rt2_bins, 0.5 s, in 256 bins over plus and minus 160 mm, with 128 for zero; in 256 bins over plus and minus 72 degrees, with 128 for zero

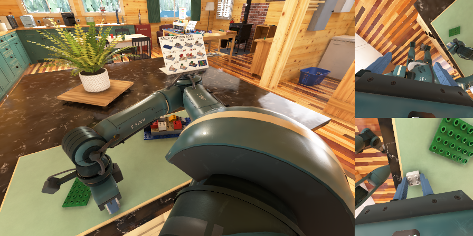R 323 -196 33, 0 0 -100, 90 -44 0, 32. L 312 164 487, 0 0 -100, 0 -100 0, 110. Base. Head -64 35. Camera 68 -79 459, 36 -73 -57, -90 -44 0

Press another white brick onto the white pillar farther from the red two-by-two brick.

0 129 124 147 128 128 125 254 128 128 128 128 128 128 0 128 128 128 128 128
